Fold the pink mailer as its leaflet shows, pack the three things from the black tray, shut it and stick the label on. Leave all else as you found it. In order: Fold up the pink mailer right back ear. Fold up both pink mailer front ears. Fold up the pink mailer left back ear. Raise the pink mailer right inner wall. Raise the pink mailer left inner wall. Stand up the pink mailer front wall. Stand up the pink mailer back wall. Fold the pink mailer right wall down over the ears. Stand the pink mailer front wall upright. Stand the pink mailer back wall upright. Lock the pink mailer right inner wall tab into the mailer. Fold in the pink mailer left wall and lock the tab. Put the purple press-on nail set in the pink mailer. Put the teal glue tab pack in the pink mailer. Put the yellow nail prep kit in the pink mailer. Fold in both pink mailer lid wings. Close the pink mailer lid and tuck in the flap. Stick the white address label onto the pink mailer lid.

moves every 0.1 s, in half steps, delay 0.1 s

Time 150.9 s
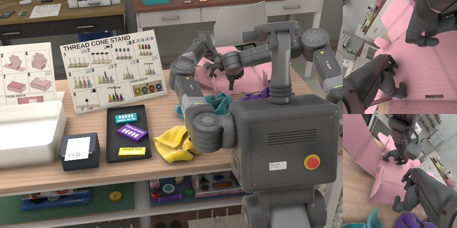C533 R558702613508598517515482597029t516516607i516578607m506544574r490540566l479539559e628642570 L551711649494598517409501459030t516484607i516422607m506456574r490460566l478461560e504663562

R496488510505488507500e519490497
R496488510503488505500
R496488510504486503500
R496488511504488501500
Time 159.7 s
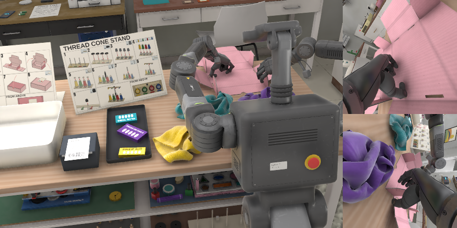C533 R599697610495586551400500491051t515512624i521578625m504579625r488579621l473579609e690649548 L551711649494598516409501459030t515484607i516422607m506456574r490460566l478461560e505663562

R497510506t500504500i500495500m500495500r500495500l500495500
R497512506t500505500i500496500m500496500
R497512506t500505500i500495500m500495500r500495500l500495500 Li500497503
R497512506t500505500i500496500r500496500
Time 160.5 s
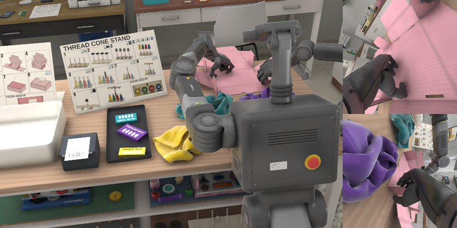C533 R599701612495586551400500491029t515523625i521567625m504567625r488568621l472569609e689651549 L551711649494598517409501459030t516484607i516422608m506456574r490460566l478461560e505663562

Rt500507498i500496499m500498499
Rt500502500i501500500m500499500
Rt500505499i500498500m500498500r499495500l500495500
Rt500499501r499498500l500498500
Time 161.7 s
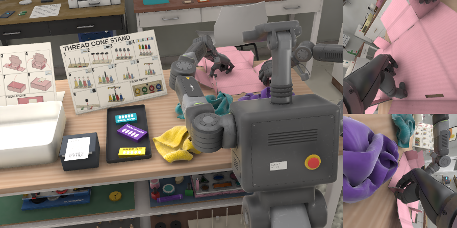C533 R599701613495586551400500491006t515535624i521557625m504556625r487555622l472557609e689651550 L551711649494598517409501459030t516484607i516422607m506456574r490460566l478461560e505663562

Rt500504500i500495500
Rt500507498i500497499m500499499r500496500l501497500 Li500498502
Rt502518493i499492496m500497497
Rt503527487i499488493m500494496r501495498
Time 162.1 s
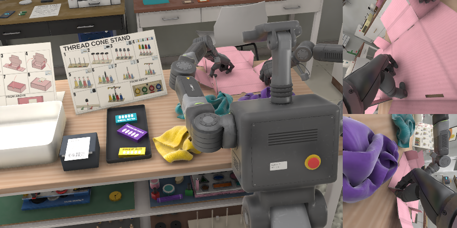C533 R599701612495586551400500491000t515537625i521552626m504552626r487552622l472553609e689651550 L551711649494598517409501459030t516484607i516422607m506456574r490460566l478461560e505663562

Rr501494497l500499500
Rt503526488i499487495m500493497l500498500 Lt500501500
Lt500501500
Lt500501500
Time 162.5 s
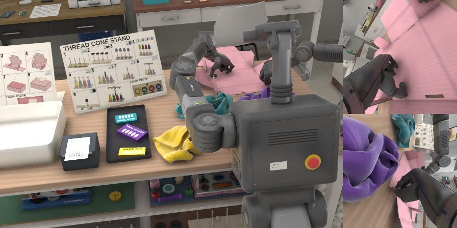C533 R599701613495586552400500491000t516539624i522551624m504552624r487551622l472551609e689651550 L551711649494598517409501459030t516484607i516422607m506456574r490460566l478461560e505663562

Ri498488494 Lt499500500
Lt500499500
Lt500499500
R497498504494500499500 Lt501500500
R496490511482500497500 Lt500501500
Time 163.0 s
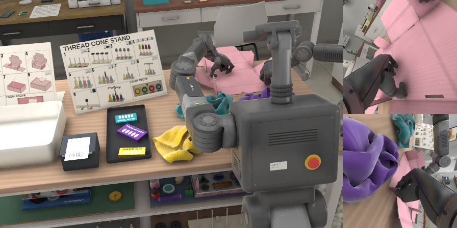C533 R599701612495586551400500490000t516539624i521551625m504551625r487551622l472550609e689651550 L551711649494598517409501459029t516483607i516422607m506456574r490460566l478461560e505663562

R497484520474500498500e469490525
R496480524470502497500e463486528
R496482524470502497500
R494480525468502497500
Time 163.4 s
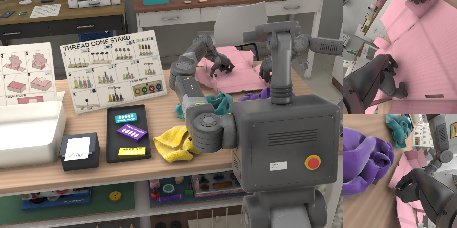C533 R599699615497594535400500490000t516538624i521551624m504551625r487551622l472550609e684650554 L551711649494598517409501459029t516484607i516422607m506456574r490460566l478461560e504664562

R491484527470500499500 Li500499502
R491484529470500499500
R491488531470502497500t502527488r502494497l500498499
R491490531470502497500
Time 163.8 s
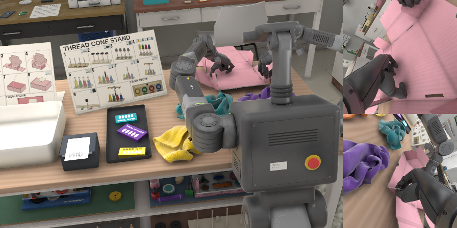C533 R599696618498599517401500490000t516538624i521550624m504551625r487551622l472550610e676651560 L551711649494598517409501459030t516484607i516422607m506456574r490460566l478461560e504663562

R491492531470502497500 Lt501501500
R491494531470502497500i499490496m501495498r501495497
R492494525476502498500e431502527
hold
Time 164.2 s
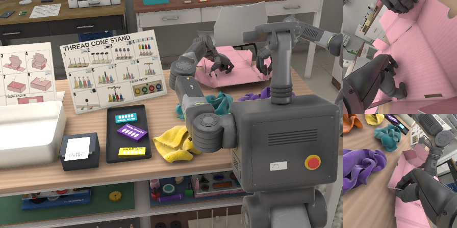C533 R598695624501600493401501490000t516538624i521550624m504551625r488551622l472550609e663652567 L551711650494598517409501459030t516484607i516422607m506456574r490460566l478461560e504663562

hold
hold
R497502493512502502500
R499504484522502504500
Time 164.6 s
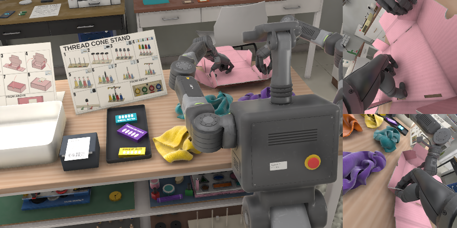C533 R598695625502599490401500489000t516538624i521550625m504551625r487551622l472550609e658652569 L551711650494598517409501459030t516484607i516422607m506456574r490460566l478461560e504663562

R500508476529502507500
R500508476527502507500t501521492i499493497m500496498r501496498l501498499
R499506484519502505500t500507498i500497499m500499499r500499500l500499500
Rt500499500i500501500m500501500r500501500l500501500 Lt501500500
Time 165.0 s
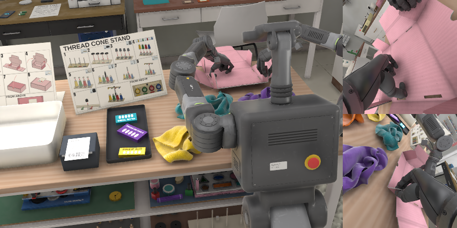C533 R598696621498600507401499490000t515537624i521550625m504551625r488551622l472550609e669651564 L551711649494598517409501459030t516484607i516422607m506456574r490460566l478461560e504663562

R498500500502502500500t500499500i500501500m500502500r500502500l500502500
R498500500t500499500i500502500m500502500r500502500l500502500
Rt500499499i500503500m500503500r500503500l499504500
Rt500495499i500507500m500507500r500507500l499509501
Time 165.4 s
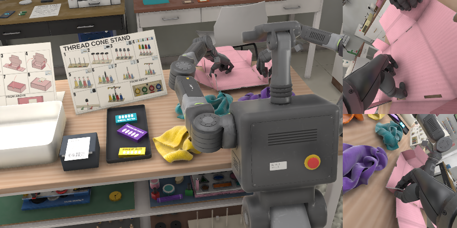C533 R598696621498600509400499490003t516535625i521552625m504553625r488553622l473552609e672651563 L551711649494598517409501459030t516484607i516422607m506456574r490460566l478461560e504663562

Rt499492499i500510500m500510500r500511500l500511500 Li500498502
Rt499494500l500510500
Rt499499501i500506501l501506499
R500500498t500499501i500505501m500504501r500504500l500506500
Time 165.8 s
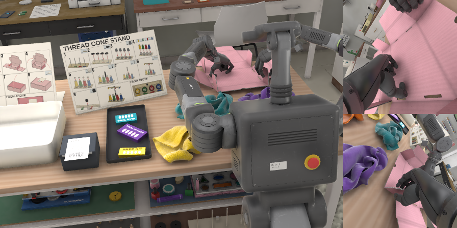C533 R598696621498600509400499490019t515528624i521561625m504563625r488563622l472563609e672651563 L551711649494598517409501459030t516484607i516422607m506456574r490460566l478461560e504663562

R501484496l500505500
R499466492e497480495
R500452490t500497500i500504500m500504500r500504500l500504500e497472491
R498452489500502500500t500499500i500501500m500501500r500501500l500501500e498470489
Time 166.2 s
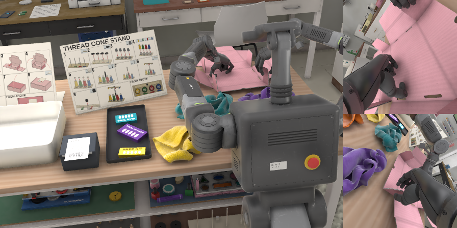C533 R598691620498600509400498490023t515528625i521566626m504566626r487566622l473569609e672650562 L551711649494598517409501459030t516484607i516422607m506456574r490460566l478461560e504663562

R490460488501514504500t500494500i500506500m500506500r500505500l500505500 Li500497502
R480472486503524509500r500504500
R474484485504534511500t500496500
R470492485504536513500t500499500i500500499m500500499r500501500l500501500
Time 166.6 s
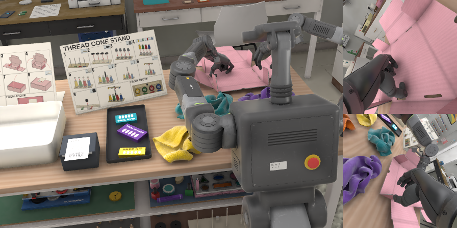C533 R596684618495599511400495501034t515522625i521571626m504571626r487571622l473574609e674645560 L551711649494598517409501459030t516484607i516422607m506456574r490460566l478461560e504663562

R468496484504538513500t500498500i500502500m500502500r500503500l500503500
R468496484504538515500m500502500
R468496484504540513500t500498500r500502500l500502500e506462477
R468498484504538513500t500498500i500502500m500502500r500501500l500501500e498452475
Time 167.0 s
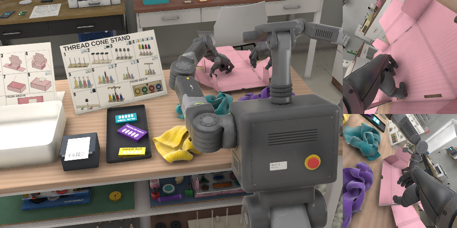C533 R589683615489598515405486527037t515521625i521573626m504573625r487574622l473576609e678642555 L551711649494598516409501459030t516484607i516422607m506456574r490460566l478461560e504663562

R468498486504538513500t500497500i500503500m500503500r500502500l500502500
R468498486504540513500m500502500e481444479
R468498484504540513500e477448482
R466498484504538513500t500498500i500501500m500501500r500502500l500502500e475460490
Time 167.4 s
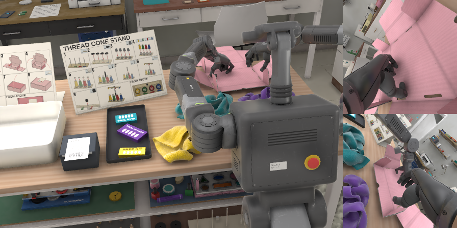C533 R583682613486597521417477550043t515518625i521576626m504576626r487576622l473578609e676632551 L551711649494598516409501459030t516484607i516422607m506456574r490460566l478461560e504663562

R466502484504538513500t500498500i500502500m500502500r500502500l500502500e477482502
R464504486504538513500e483508517
R464510488506540515500e480526531
R461516491506540515500t501498500i500502500m500502500r500502500l500502500
